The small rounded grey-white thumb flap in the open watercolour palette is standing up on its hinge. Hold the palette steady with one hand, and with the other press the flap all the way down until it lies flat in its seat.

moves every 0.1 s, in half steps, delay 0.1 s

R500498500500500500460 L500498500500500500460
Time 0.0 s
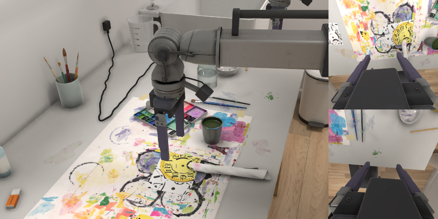C533 R585634540500600500541500591080e605571524 L493634413500600500541500591080e518571408

R486498497500500502460 L499498508500502502460
R463498495502502506460 L496498522502504506460
R429498493503504514500 L493498541505506512500
R397496490505504518460 L491496559507508515460
R379494487506504522460 L487494569509508517460
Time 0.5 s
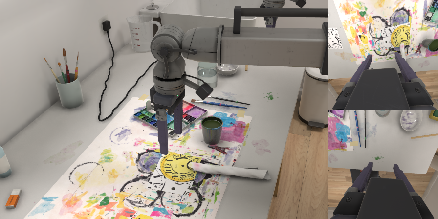C533 R576634539494600502542501591058e601571523 L492634418495600502544500590065e519571410

R371492486506504522460 L488494573511510517460
R373490486506504524460 L488492573511510517460
R370488484506504524465 L490490575509510517460
R372486484504506524500 L490488575509508517467
R373484486504506524500 L492486573511508517500
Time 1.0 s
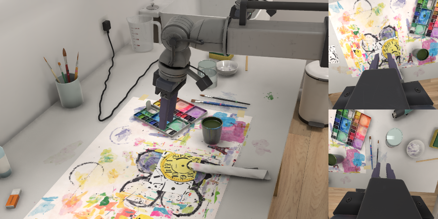C533 R545632535477597507545504589013e583571519 L489633436482598510550500586020e524571420

R374482484504506524500 L494486573511510517500
R374478482504504526500 L496484573511510517500
R374476482502504526500 L496482577511510517500
R376476482502504524500 L496482575511508515500
R374474482502506524500 L498482574511510515500
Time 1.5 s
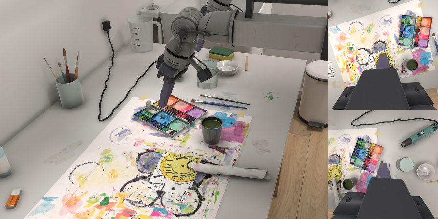C533 R517629532461591510547510587000e565571515 L487630452471594520556500583000e529571430

R376472480502506524500 L498480572511508515500
R376470480502506526500 L500478574511510515500
R378468479502504524500 L502478574513508515500
R384468481502504524500 L503478570511508513500
R392468480500504522500 L503478564511508513500
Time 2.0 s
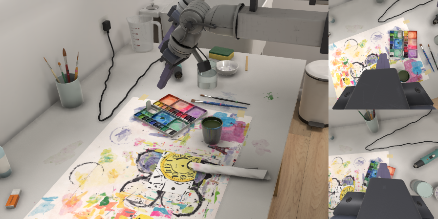C533 R487623527445582514549519585000e545571510 L487626470462587530562500578000e533571440

R415472485499504518500 L504482552509506511500
R437478487499502514500 L503484538507504508500
R465484493 L504490522504502504500
R486490497500500504500 L503494510502502502500
hold
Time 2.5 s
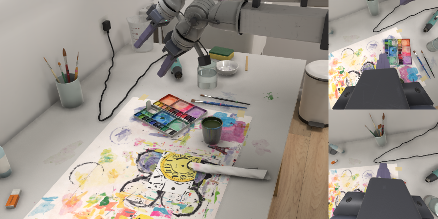C533 R467618523435574515548525584000e532571506 L487623482457582538566500575000e536571446

hold
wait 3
R504496500
hold
hold
hold
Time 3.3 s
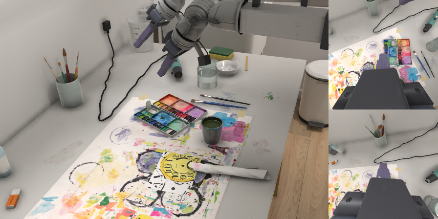C533 R468618523434574515548525584000e533571506 L487623482457582538566500575000e536571446

R502498498
R502504498e500508498 L502504500e500508500
R502514498e500518498 L502514500e500518500
R502528500e502532500 L502528500e500532500
R502540500e498542500 L500540500e498542500
R502550500e496548500 L500552500e496548502
R500560500e492550503 L502560500e492550505
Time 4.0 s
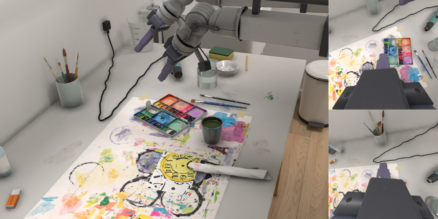C533 R468623523434574515548525584000e533576506 L487628482457582538566500575000e536576446

R500560500e492550503 L502560500e494550504
R500556500e496550500 L502556500e498550502
R502554500e500550500 L502556498e498550500
R502552500e500550500 L502554498e500550500
R502554500e500550500 L502556498e498550500
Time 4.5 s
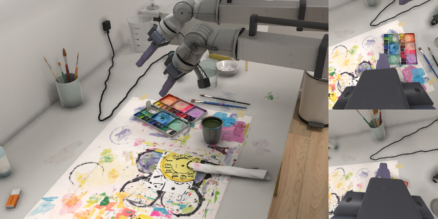C533 R467636523436575515548525584000e532589506 L487641482458583537566500575000e535589447

R502554500e500550500 L502554500e498550500
R502552500e500550500 L502554500e500550500
R502554500e500550500 L502554500e500550500
R502552498e500550500 L502554500e498550500
R502552498e500550500 L502554500e498550500
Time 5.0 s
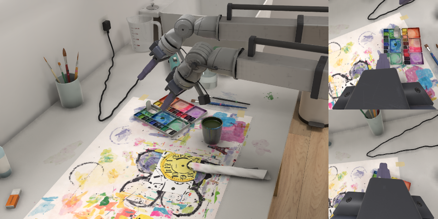C533 R468649523436575515548525584000e532601506 L487653482458583537566500575000e535601446

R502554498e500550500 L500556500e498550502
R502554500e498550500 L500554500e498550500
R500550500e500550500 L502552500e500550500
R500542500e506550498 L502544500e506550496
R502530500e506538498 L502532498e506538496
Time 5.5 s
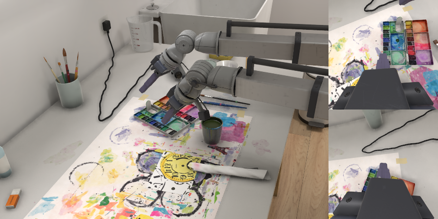C533 R468660523436575515548525584000e532614506 L487665482458583537566500575000e535614446

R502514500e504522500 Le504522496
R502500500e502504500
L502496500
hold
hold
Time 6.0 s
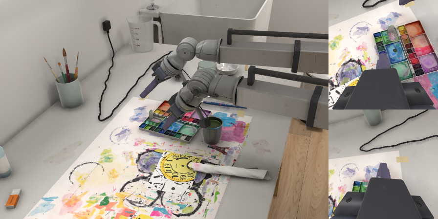C533 R468665523434574515548525584000e533619506 L487670482457582538566500575000e536619446

R502498480500498500500 L515498489500506500500
R505498458500494500500 L532498475500512500500
R507498431500488500500 L551498460500518500500
R508498423500486500500 L559498457500522500500
R507498431500488500500 L553498460500520500500
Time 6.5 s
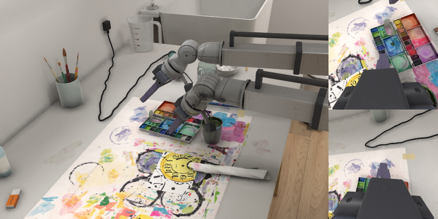C533 R468665515434574512543525587000e533619502 L493670477460582541572500569000e540619441

R504498452500492500500 L538498473500514500500
R502498474 L521498486
hold
hold
hold
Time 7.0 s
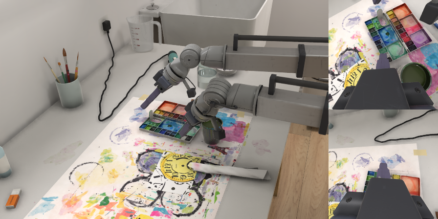C533 R469666506434574509539525588000e535619495 L500670472464582544577500563000e545619433

hold
hold
L502498498
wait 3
R502500498
R502504496500498498500 L500502498498500498500
R504506496500498494500 L500506498496500496500
R504508496500498494500 L500508496494500494500
R504508496499500492500 L500506498494500496500
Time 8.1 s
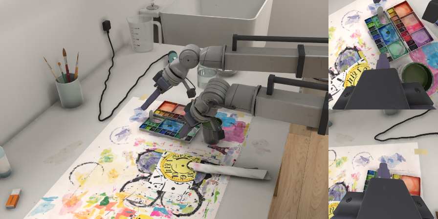C533 R469667506435576508539524589000e534619495 L500671472465583543577500563000e545619434

R504508496499500492500 L500506498494500496500
R502506496 L500506500496500494500
L500506500496500494500
L502506500494500494500
R502498500500500500500 L502506500494500496500
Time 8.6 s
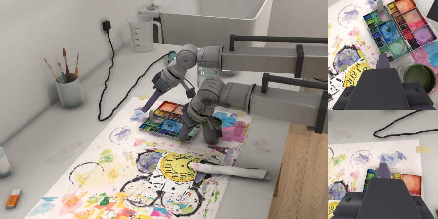C533 R469668505439579507540523589000e532619494 L500673471469587539577499563000e542619436

L502498500500500500500
R500500500
hold
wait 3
L500500500
L500502500498500498500
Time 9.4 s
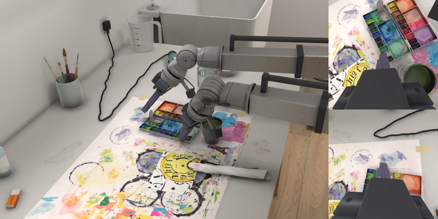C533 R470668505439579507540523589000e532619494 L500673471469587538577500563000e542619436

hold
L500502500498500498500
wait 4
R496500500
hold
hold
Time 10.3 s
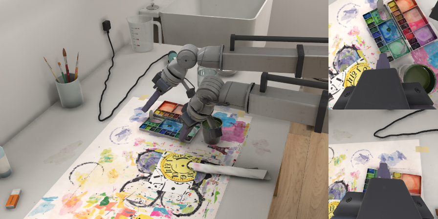C533 R470668505439579507540523589000e532619494 L500674471469587538577500564000e541619437

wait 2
R504500498
R508502497
R510502495500500498500
R510502495
R510502493
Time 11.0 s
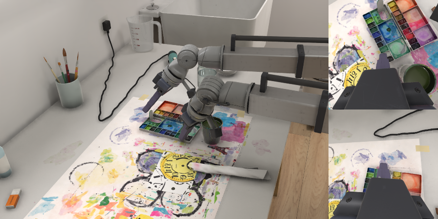C533 R471668504439579507540523589000e533619494 L500674471469587538577500564000e541619437

R510500493
R510500493
R512500495
R512502495500500498500
R510502495
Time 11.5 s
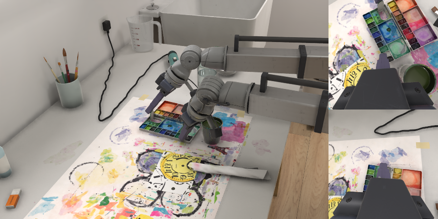C533 R473668503440579507540523589000e535619492 L500674471469587538577500564000e541619437

R510504493500500496500
R510504493
R510506493498500496500
R508506495498500494500
R508508497500500494500
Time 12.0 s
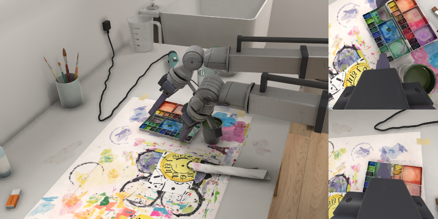C533 R475669502441581507541522589000e536619491 L500674471469587538577500564000e541619437

R506508498499500492500
R506510496499500492500
R506510496499500490500
R506512498499500490500
R504512498499500490500
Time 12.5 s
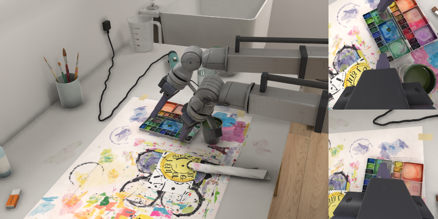C533 R477672500447584506542520588000e535619491 L500674471469587538577500564000e541619437

R502512500499500488500
R502512498499500488500
R502510500497500490500
R500508500497500492500
R500506502500500494500
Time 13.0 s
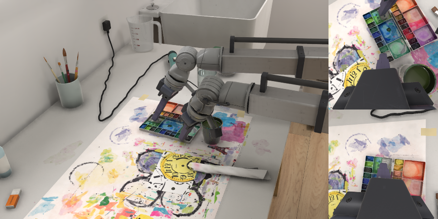C533 R478674500454589506544517588000e531619491 L500674471469587538577500564000e541619437

R498504500500500496500
R500502500500500496500
R500504500
R500504500500500496500
R500500500500500500500 L500500500500500500500
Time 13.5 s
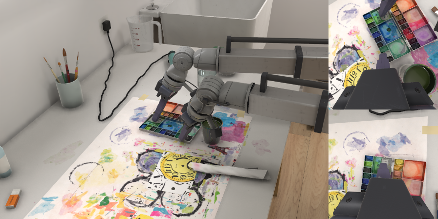C533 R478675500457590505544516588000e529619491 L500674471469587538577500564000e541619437

hold
hold
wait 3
R500498500 L500498500
R500490500e498488500 L500488500e498488500
R500474500e498474500 L500472500e498474500
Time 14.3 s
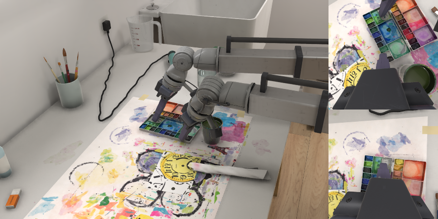C533 R478675500457590505544516588000e529619491 L500673471469587538577500564000e541619437

R500454500e500460500 L500454500e500460500
R502438500e506450498 L502438500e504450496
R502432500e508448497 L502432500e506448494
R502434500500500498500e506450498 L502434500e506450496
R502438500e502450500 L500438500e502450498
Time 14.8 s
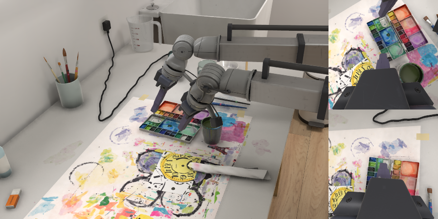C533 R478666500457590505544516588000e530610491 L500664471469587539577499564000e542610436

R502438500e500450500 L500438500e500450498
R502438500e500450500 L500440500e500450500
R502444500e498450500 L502444500e498450502
R500456500e492456501 L502456500e494456506
R500474500
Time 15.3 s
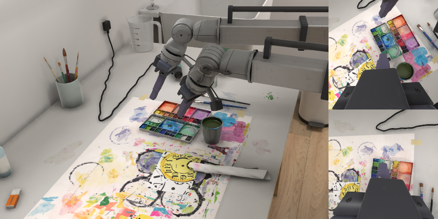C533 R478653500457590505544516588000e530597491 L499650471469587538577500564000e541597436

hold
hold
hold
hold
R518494501502498502540 L509496487500496500540
R536492503504496504540 L518496473500490500540
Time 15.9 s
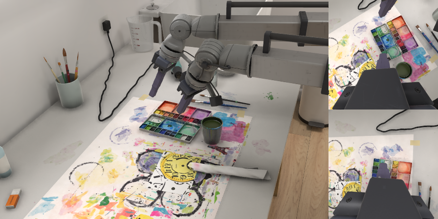C533 R478651500458591505545516588000e529594491 L499649472469587538577500564000e541594437

R561490505508494505540 L530494451500482502540
R573488506511492507540 L536494441500478502540
R577488506511490507540 L537494437500478502540
R571488505509490507540 L536496443500480502540
R554490504506492506540 L529496456500484502540
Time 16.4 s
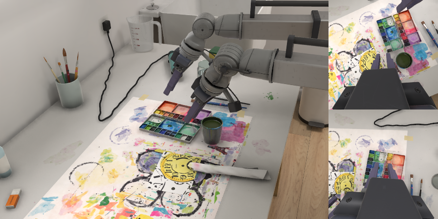C533 R493649502453588509538511592031e544594490 L506648460463587533567500574022e551594429

R536492503504494504540 L520496470500488500540
R518496503502498502536 L509498485500494500540
L504498496500498500535
R502498500
hold
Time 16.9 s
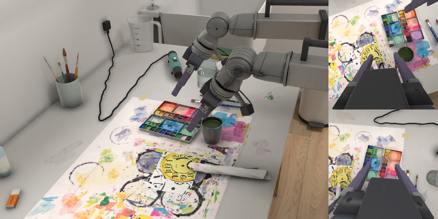C533 R499648502451586509535510593076e554594490 L510648454460586531562500579067e557594425

hold
hold
hold
hold
R502496500
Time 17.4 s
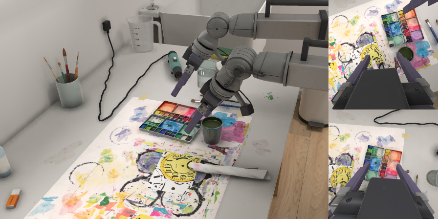C533 R499648502451586509535510593080e554594490 L510648454460586531562500579079e557594425

hold
hold
R502498500
hold
hold
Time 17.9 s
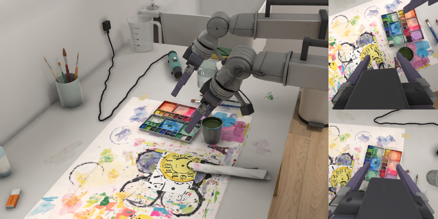C533 R499648502451586509535510593080e554594490 L510648454460587531562500579079e557594425

done
